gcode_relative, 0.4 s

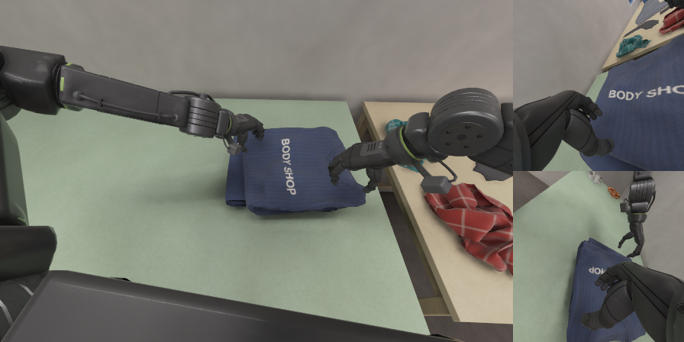R 382 -155 982, -4 -14 -99, 31 94 -14, 49, tips 13 9 105, 18 70 105, 3 71 105, -10 71 102, -23 73 92. L 510 82 935, 13 -11 -99, -81 56 -17, 42, tips 13 -14 104, 18 -68 105, 4 -69 105, -10 -71 102, -23 -73 92. Base. Head 9 54. Camera 125 11 1350, 57 9 -81, 15 -99 0

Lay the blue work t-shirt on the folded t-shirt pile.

T1 G91 G1 X0.7 Y41.3 Z-9.0 A-3.6 B1.1 C4.8 S50.1
T2 G91 G1 X21.0 Y9.3 Z-0.8 A-2.3 B-2.9 C-11.1 S50.1
